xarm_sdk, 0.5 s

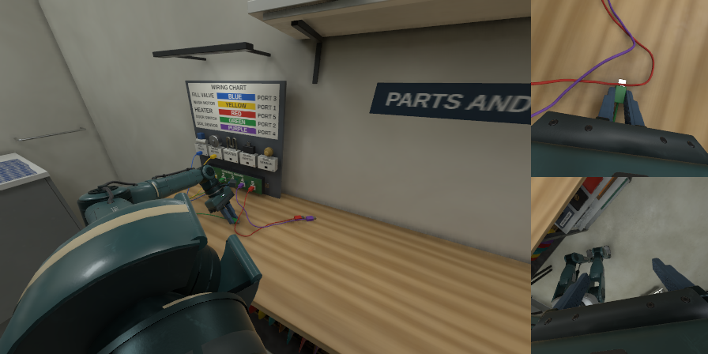R 270 -375 303, 0 0 -100, 0 -100 0, 110. L 260 601 16, 29 -40 -87, -82 -57 0, 17. Base. Head 57 29. Camera 78 77 502, 47 74 -48, 84 -54 0
right.set_servo_cartesian([270.5, -374.9, 303.1, 180.0, 0.0, 0.0])
right.set_gripper_position(850)
left.set_servo_cartesian([259.5, 600.8, 16.0, -179.8, -29.7, -55.1])
left.set_gripper_position(129)
base.move(0.0, 0.0, 0.0)
head.move(57.3, 28.7)

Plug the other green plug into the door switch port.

left.set_servo_cartesian([240.3, 636.7, 51.1, -179.8, -17.2, -49.3])
left.set_gripper_position(0)
base.move(0.2, 0.2, 0.0)
